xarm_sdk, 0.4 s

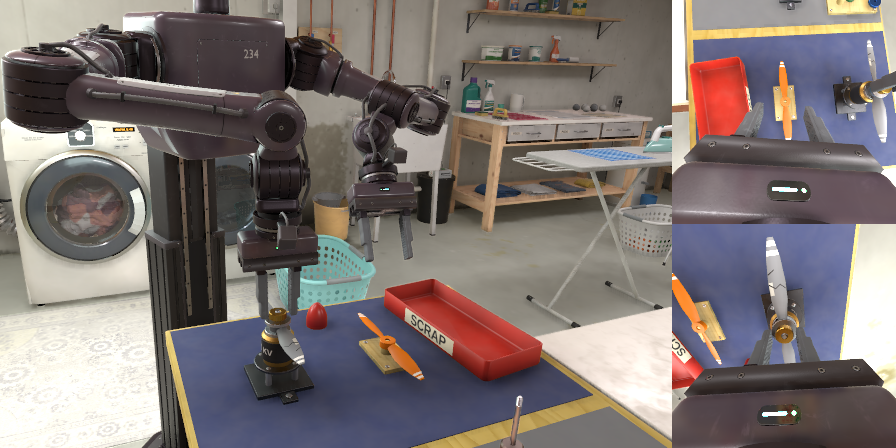R 476 -155 988, 0 0 -100, -40 -92 0, 34. L 510 54 1036, 48 -27 -84, -49 -87 0, 58. Camera 1066 -602 1366, -69 66 -31, 68 73 3
right.set_servo_cartesian([475.7, -155.0, 987.8, -179.8, 0.0, -23.7])
right.set_gripper_position(265)
left.set_servo_cartesian([509.7, 54.2, 1035.7, -179.8, -33.2, -29.5])
left.set_gripper_position(452)

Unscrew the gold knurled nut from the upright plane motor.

right.set_servo_cartesian([475.6, -154.9, 987.8, -179.8, 0.1, -23.7])
right.set_gripper_position(2)
left.set_servo_cartesian([509.9, 53.9, 1035.9, -179.8, -33.2, -29.5])
